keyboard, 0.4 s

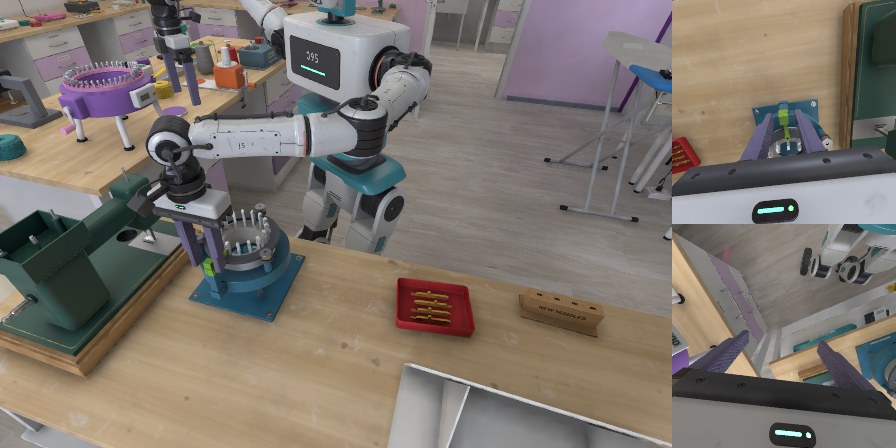R -447 382 1063, 0 100 0, 66 0 -75, 128. L -244 502 483, 0 100 0, -96 0 28, 40. Base. Camera 685, 1 64 77, 100 -2 0

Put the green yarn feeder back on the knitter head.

L> r4
